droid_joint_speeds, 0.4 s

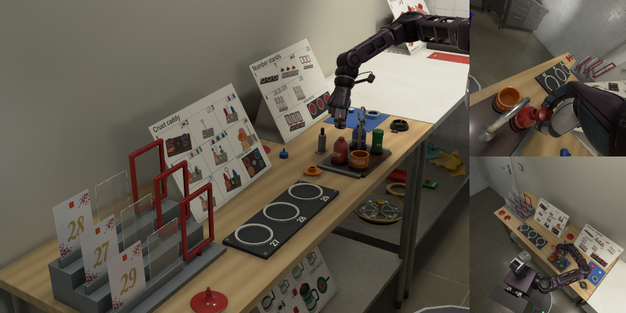R joints 83 50 -102 98 110 -44 -46, 475 -115 143, 0 0 -100, 16 99 0, 23, tips 13 20 105, 20 55 105, 5 57 105, -9 36 47, -18 35 43. Torso joints 771. Base. Camera 296 1788 926, 25 -87 -43, -96 -26 -2

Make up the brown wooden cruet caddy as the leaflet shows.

[-0.07, -0.10, 0.02, -0.05, -0.01, 0.00, -0.08, 0.91, 0.000, 0.000, 0.000, 0.000, 0.000, 0.000, 0.000, 0.000, 0.000, 0.000, 0.000, 0.000, 0.000, 0.000, 0.000, 0.000, 0.000, 0.000, 0.000]
